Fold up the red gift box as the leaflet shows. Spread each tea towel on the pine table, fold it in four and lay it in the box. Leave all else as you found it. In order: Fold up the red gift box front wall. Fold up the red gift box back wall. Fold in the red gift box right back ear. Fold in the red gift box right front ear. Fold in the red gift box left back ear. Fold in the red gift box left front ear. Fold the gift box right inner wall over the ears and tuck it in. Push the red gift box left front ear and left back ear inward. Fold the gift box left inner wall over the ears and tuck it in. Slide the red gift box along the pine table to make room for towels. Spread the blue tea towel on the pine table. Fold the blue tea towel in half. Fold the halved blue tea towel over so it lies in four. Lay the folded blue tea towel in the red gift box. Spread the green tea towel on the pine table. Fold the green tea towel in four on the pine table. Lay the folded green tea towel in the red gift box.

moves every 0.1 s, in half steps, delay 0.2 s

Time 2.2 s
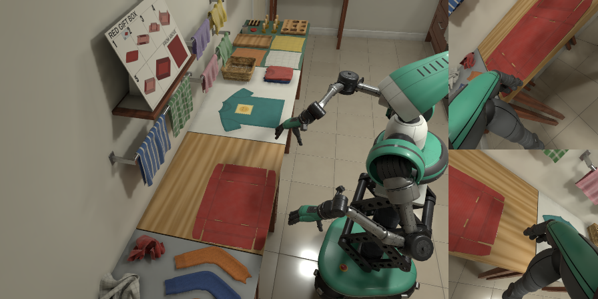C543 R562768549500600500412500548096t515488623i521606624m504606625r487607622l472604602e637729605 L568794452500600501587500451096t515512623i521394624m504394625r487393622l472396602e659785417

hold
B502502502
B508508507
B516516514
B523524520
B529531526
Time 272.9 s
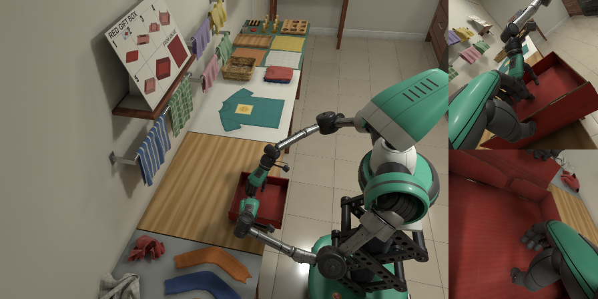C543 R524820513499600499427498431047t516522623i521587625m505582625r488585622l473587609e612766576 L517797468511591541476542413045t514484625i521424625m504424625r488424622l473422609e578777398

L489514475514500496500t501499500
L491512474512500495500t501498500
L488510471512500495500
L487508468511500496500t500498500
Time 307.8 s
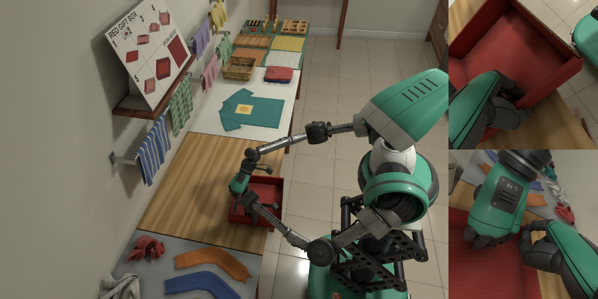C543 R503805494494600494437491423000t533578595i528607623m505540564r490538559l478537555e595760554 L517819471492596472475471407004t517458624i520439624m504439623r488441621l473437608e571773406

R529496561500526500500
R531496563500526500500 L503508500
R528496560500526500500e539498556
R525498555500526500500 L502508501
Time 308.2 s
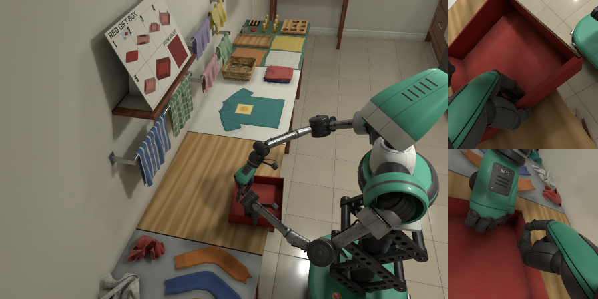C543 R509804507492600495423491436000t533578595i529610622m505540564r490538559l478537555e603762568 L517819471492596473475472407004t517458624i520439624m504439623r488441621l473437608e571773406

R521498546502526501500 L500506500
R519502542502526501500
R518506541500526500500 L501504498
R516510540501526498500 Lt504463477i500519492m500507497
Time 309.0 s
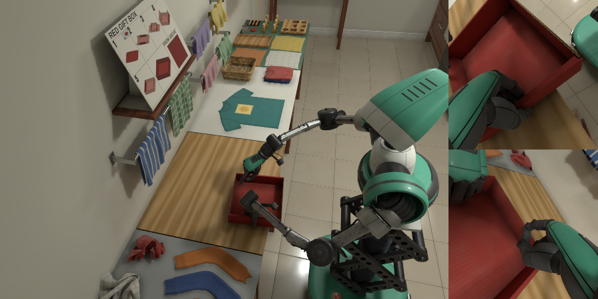C543 R516806525490599500405490469000t533578595i529610622m505540564r490538559l478537555e616764580 L517819472493596473475472407004t516458623i520439624m504439624r487441621l473437608e571773407

R502536507502516501500
R502538501502510501500 L500500500
R503536500500506500500
R502522501500504500500
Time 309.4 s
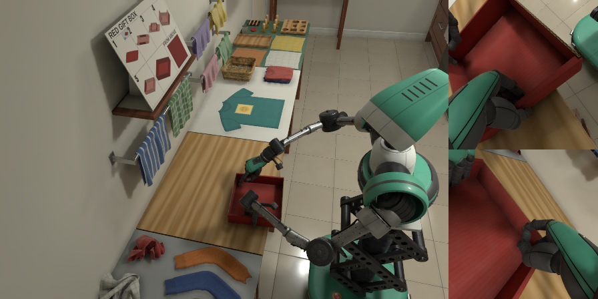C543 R517813528490599501402490481000t533578595i529610622m505540564r490538559l478537555e617767579 L517819472493596472475471407004t516458623i520439624m504439624r487441621l473437608e571773407

hold
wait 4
R502498501
hold
hold
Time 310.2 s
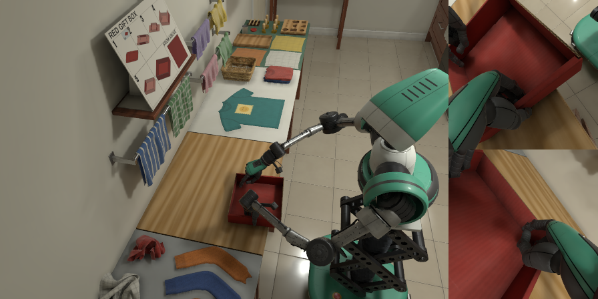C543 R517816528490599501402490483000t533578595i529610622m505540564r490538559l478537555e618769579 L517819472493596472475471407004t516457623i520439624m504439624r487441621l473437608e571773407

hold
B502501500
B506504500
Lt504463478i500520492m501508496 B513508500
R497502497 B520513500
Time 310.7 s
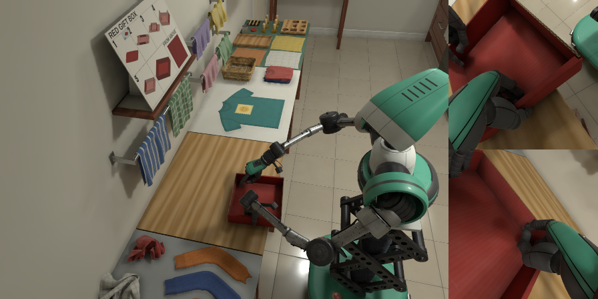C543 R516816528489599501402490483000t533578595i529610622m505540564r490538559l478537555e617769579 L516818471493596472475471408004t516457623i520438624m504439624r487440621l473437608e570773406

B526517499
B530520499
B534522499
B536523500
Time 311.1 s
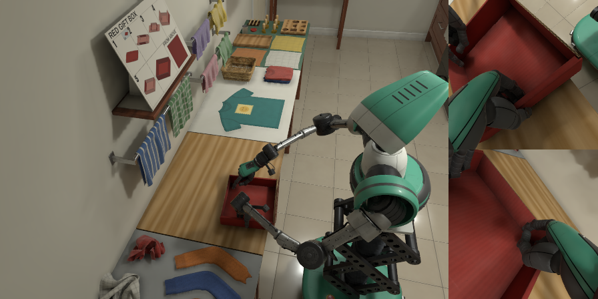C543 R505816524490599501402490483000t533578595i529610622m505540564r490538559l478537555e605769575 L504819468493596472475471408004t516457623i519438624m504439623r487440621l473437608e558773403

B538524499
B538524499
B536523499
B532521500
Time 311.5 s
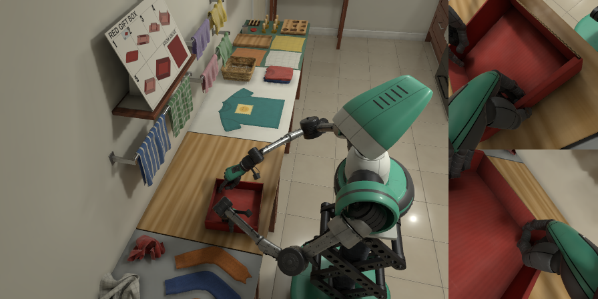C543 R487816519490599501402490483000t533578595i529610622m505540564r490538559l478537555e588769570 L486819463493596472475471408004t516457623i519438624m504439623r487440621l473437608e540773398

B528519500
Lt504464478r501504498 B523515500
B517511499
B510506500
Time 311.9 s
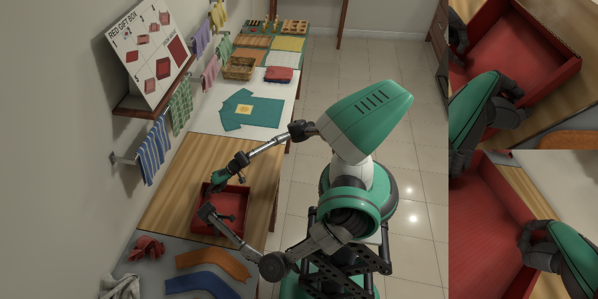C543 R473816514490599501402490483000t533578595i529610622m505540564r490538559l478537555e574769565 L472819458493596473474472408004t516457623i519439624m504439623r488441621l473437608e526773393

hold
hold
hold
hold
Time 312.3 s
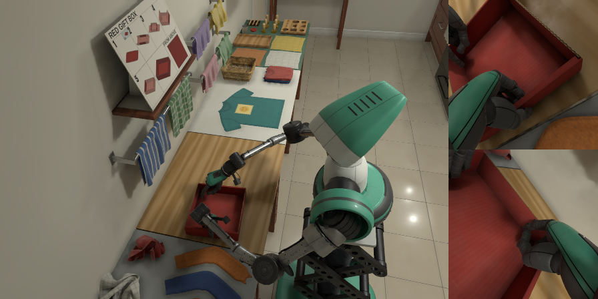C543 R470816514490599501402490483000t533578595i529610622m505540564r490538559l478537555e571769564 L470819457493596472475471408004t516457623i519438624m504439623r488441621l473437608e524773392

hold
L500500500500500500500t502477489i501512496m500505498r500503499
Lt500496499i500502500m500501500r500501500
Lt500501500i500499500m500499500r500499500l500499500
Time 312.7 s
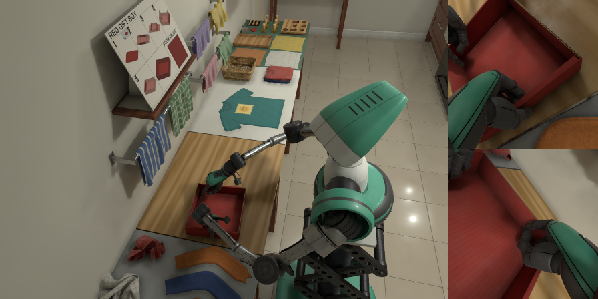C543 R470816514490599501402490483000t533578595i529610622m505540564r490538559l478537555e571769564 L470819458493596473474472408004t516458624i519438624m504439623r488441621l473437608e524773392

Lt500501500i499499500m500498500r500498500l500498500
Lt500501499i500498500m500497500r500497500l500497500
Lt500501499i500497500m500497500r500497500l500497500
Lt500511500i500491500m500492501r500492500l500492500
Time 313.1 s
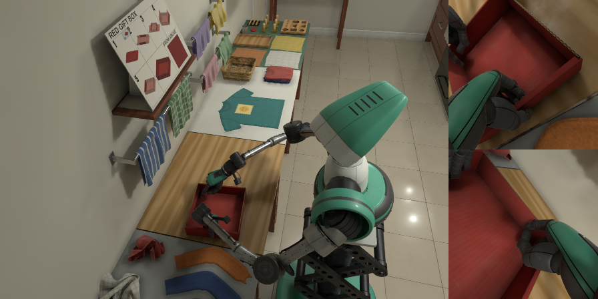C543 R471816514490599501402490483000t533578595i529610622m505540564r490538559l478537555e571769564 L470819458493596472475472408009t516460624i519436624m504437623r488439621l473435608e524773392

Lt499522500i501483500m500487501r500488500l500488501
Lt499519501i502481501l500491501
Lt499511500i502481501m500495501r500494501
Li502484501m500498501
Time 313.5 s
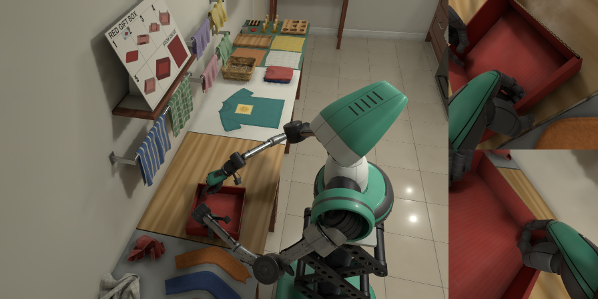C543 R471816514490599501402490483000t533578595i529610622m505540564r490538559l478537555e571769564 L470818457493596472475471408037t516478624i520427624m504425624r488428621l473424609e524773392

Li502485501
Li502485500
Li501485500m500501500
Li501486500m500502500
R500498500 L502506501
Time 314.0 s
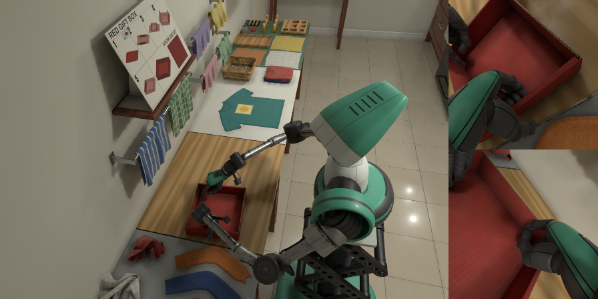C543 R471816513490599501402490483000t533578595i529610622m505540564r490538559l478537555e571769564 L470818457493596473475472407044t515481624i522421625m504423625r488426622l473423609e524773392

R502496501497500500500 L500506500i500490501
R502494501496500499500 L500502500500500500500m500501500
R502492501496500499500 L500498500501498498500i499493501
R502486501497500503500 L500492500503496500500i499496500
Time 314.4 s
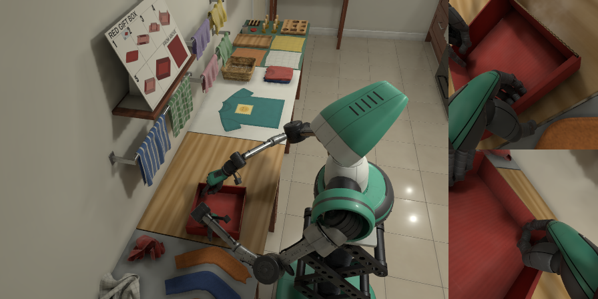C543 R471815514490599500402490483000t533578595i529610622m505540564r490538559l478537555e572769565 L470817458493596473475472407046t515481624i522415625m504425625r488426622l473423609e523773392

R503482503 L500484500506494500500i499499500
R504480501499502504500 L500476500508494499500i499507500
R503474500499504504500 L498470499511492499500i500511500
R504474501500504503500 L498466499513492498500i500512499
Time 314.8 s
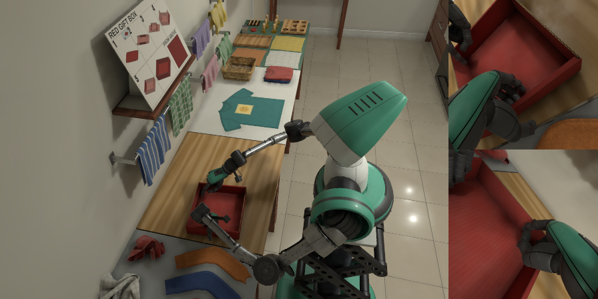C543 R471812514488599498402488484000t533578595i529610622m505540564r490538559l478537555e573768566 L470815458495597476477476406048t515481624i521411626m504426625r488426622l473423609e524773391

R503472500500502503500 L498466499511492496500i500509499
R503472500499502504500 L498466499510492498500i500506500
R503472500499504504500 L498466499510492498500
R503474503 L498468499510492498500
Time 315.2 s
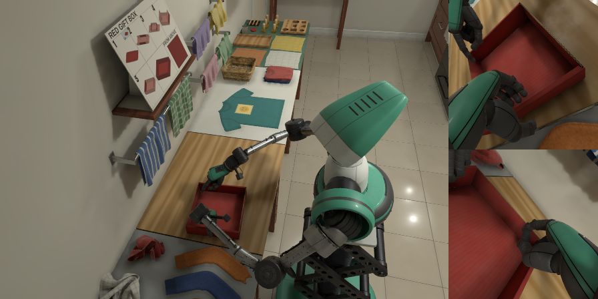C543 R472807514485599498402485486000t533578595i529610622m505540564r490538559l478537555e574767567 L470808458497599484482484403041t515481624i521424625m504426625r488426622l473423609e524772388

R503474503496504505500 L497472497512490495500
R500478506486508507500 L496474499519484490500
R499480507478510508500 L493478496523478485500
R499480510475512508500 L491480495524476481500
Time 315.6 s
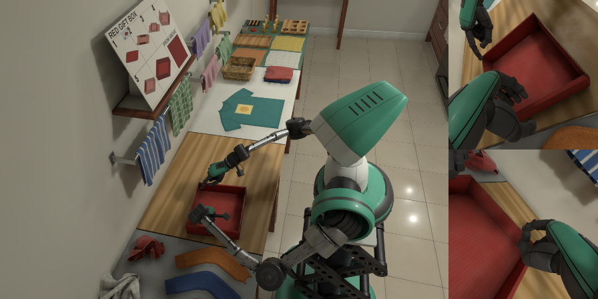C543 R472801514482598496402482490000t533578595i529610622m505540564r490538559l478537555e575767569 L469802458501600493489493401040t515481624i521426626m504426625r488426622l473423609e525772386

R500482513475512508500 L488480495524474481500
R497482513474512509500 L487482497524474481500
R494480516474512509500 L484482497524474481500
R493482518474512509500 L481484497524476481500
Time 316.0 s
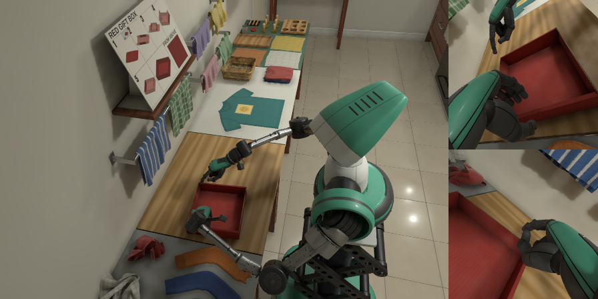C543 R472797516476595480403476502000t533578595i529610622m505540564r490538559l478537555e580768571 L468797458513598512507511401040t515481624i521426626m504426625r488426622l473423609e528774384

R493482518475512508500 L480484496525476482500
R493484520475512508500e519500508 L480486496525474482500
R490482521475512511500 L479486498524474481500
R490484521475512511500 L480486499524476481500
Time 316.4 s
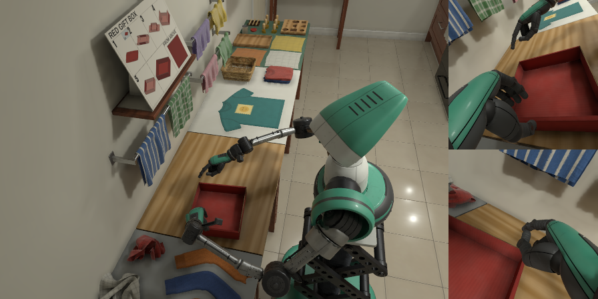C543 R470793519468588465405471515000t533578595i529610622m505540564r490538559l478537555e585769572 L464794458522592533527527408040t515481624i521426626m504426625r488426622l473423609e530777384

R493488518478510508500 L483488499520480486500
R497494510 L490494499512488492500
hold
L500500500
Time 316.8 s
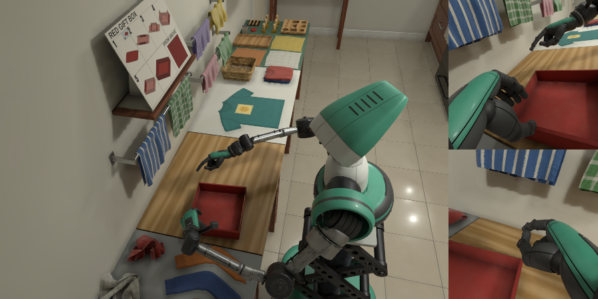C543 R468790523460579454409470527000t533578595i529610622m505540564r490538559l478537555e588770573 L460791458526582550545536418040t515481624i521426626m504426625r488426622l473423609e532779385

hold
hold
R495492509489506504500 L491494498509490492500
R493486518478510508500 L483488499520480486500
R490484521474512509500 L477486499524474481500
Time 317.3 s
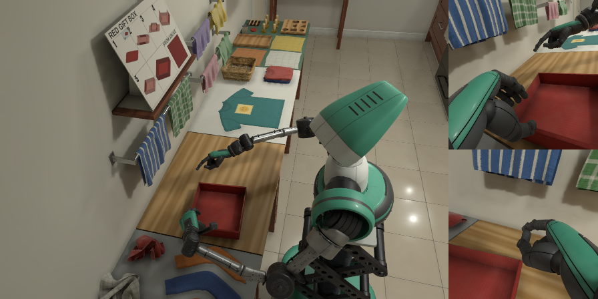C543 R468790523460579454409470528000t533578595i529610622m505540564r490538559l478537555e588770573 L460790458526581552546537419040t515481624i521426626m504426625r488426622l473423609e532780385

R490484521475512508500 L479486500524474481500
R490484521475512508500 L480486499524474481500
R490484521474512509500 L480486499525474482500
R490484518475512511500 L480486502525476482500
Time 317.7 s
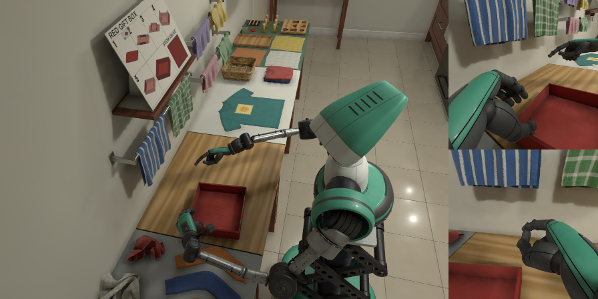C543 R465786527451567444414471541000t533578595i529610622m505540564r490538559l478537555e591773572 L455787459525567570565542436040t515481624i521426626m504426625r488426622l473423609e536783386

R491484516477512509500 L480486502524476484500
R491484516475512508500 L480484502523474482500
R490484518475512508500 L483486501524474481500
R490484515474512509500 L483484501525476482500
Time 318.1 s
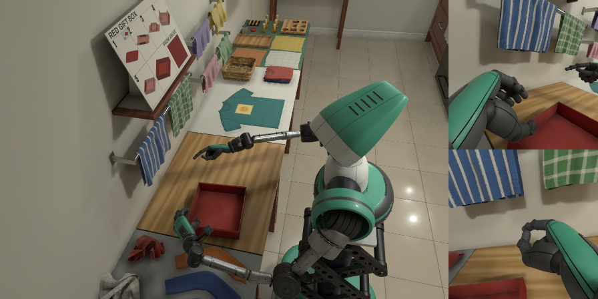C543 R463782531442553438419475553000t533578595i529610622m505540564r490538559l478537555e592777569 L450783460519550584580542457040t515481624i521426626m504426625r488426622l473423609e540787388

R490484515475512511500 L482486503524476484500e519516505
R490484515477512509500 L482484503523476482500
R489484517475512508500 L481486505524476481500
R489484517475512508500 L481484505525474482500
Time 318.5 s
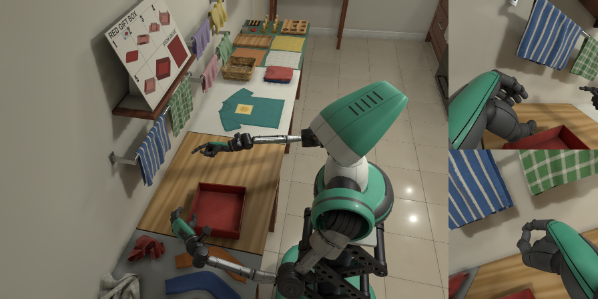C543 R460778534434537435426481564000t533578595i529610622m505540564r490538559l478537555e593783564 L446779460508533594591536480040t515481624i521426626m504426625r488426622l473423609e544791389

R489484517477512509500 L481484505524474484500
R488484514477512509500 L481482505523476482500
R488484514474512509500 L481484507524476481500
R487484515474512509500 L479484506524476481500
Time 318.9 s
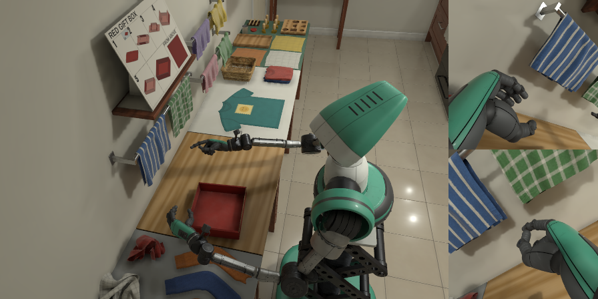C543 R458774538427521435432489573000t533578595i529610622m505540564r490538559l478537555e592788557 L441775461494515599597526502040t515481624i521426626m504426625r488426622l473423609e547794392

R489486517475512508500 L479484506523476482500
R489484517475514508500 L481484507524474484500
R487484515475514508500 L479484509525474482500
R487484515477512509500 L479482509524476481500e513516574
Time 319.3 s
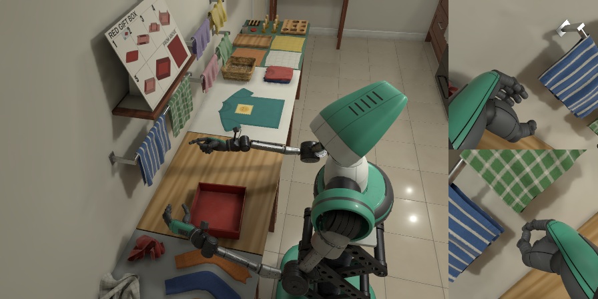C543 R455771542421505439439500579000t533578595i529610622m505540564r490538559l478537555e589793548 L436771462478500597597511522040t515481624i521426626m504426625r488426622l473423609e549795396

R487484515477512509500 L478482510523476482500e514510583
R488486514478512508500 L481486510521478484500e513506584
R488488511479510506500 L482486509520480486500e511500580
R491490508485508506500 L488490505516484487500e509496567
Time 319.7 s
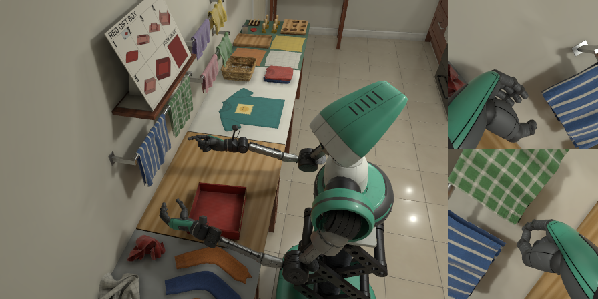C543 R452767545416490447446511583000t533578595i529610622m505540564r490538559l478537555e585796537 L431767464460487591592493539040t515481624i521426626m504426625r488426622l473423609e551798412

R494490508488506505500 L490492505511488491500e507494550
L495496503
hold
hold
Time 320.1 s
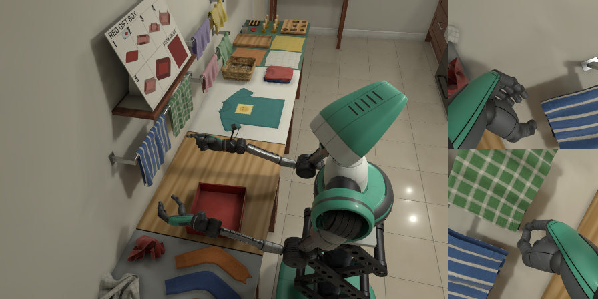C543 R450765547414482453450518584000t533578595i529610622m505540564r490538559l478537555e583796532 L428765465450482585586482547040t515481624i521426626m504426625r488426622l473423609e552797422

hold
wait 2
Rt499494508i499499500m500499504r500499501
Rt497472524i496498501m500500523r500495511l500498504
Rt491443531i494497502m499526553r499509546l501498526
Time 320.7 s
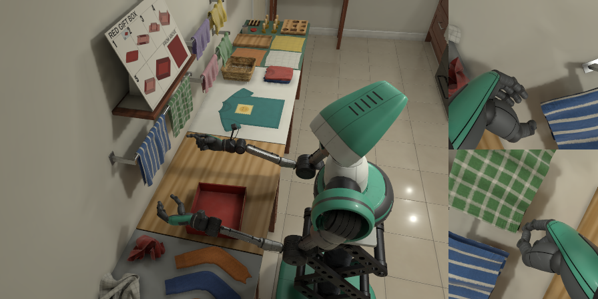C543 R450765547414482453450518584000t533577596i529610622m505540565r490538559l478537555e583796532 L428765465450482585586482547040t515481624i521426626m504426625r488426622l473423609e552797422

Rt487427522i494497502m499559555r497546562l498521550
Rt485435506m499558536r498571548l493560545
Ri498498501m499539510r498562519l492564524
Rt494482496m500520500l497547499
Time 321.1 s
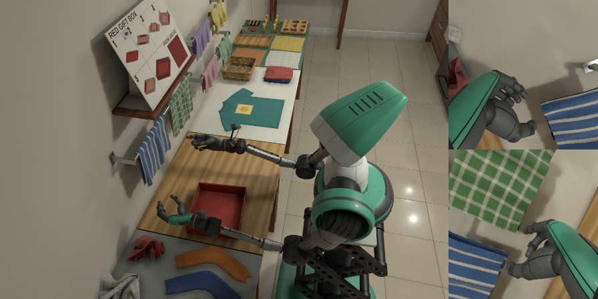C543 R450765547414482453450518584076t521506627i522606624m504587625r488574622l476555605e583796532 L428765465450482585586482547040t515481624i521426626m504426625r488426622l473423609e552797422

Rr500510498
Rl501508496
hold
hold
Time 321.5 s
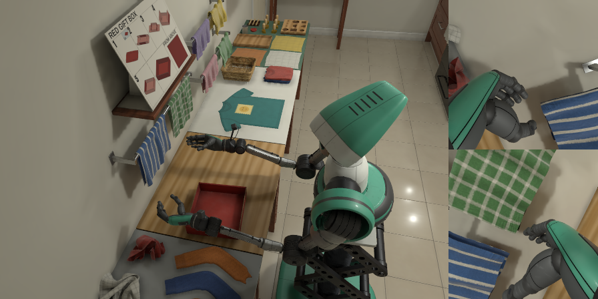C543 R450765547414482453450518584096t515488623i521606624m504606625r487606622l473601604e583796532 L428765465450482585586482547040t515481624i521426626m504426625r488426622l473423609e552797422

hold
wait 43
R497498497t500511501i500495501m500494500r500495500l500496502 L497498503
R491496495t500516501i500489501m500489500r500489500l500492504 L493498505e491498498
R488496493t500516501i500488501m500488500r500488500l500492504 L491496508e488496495
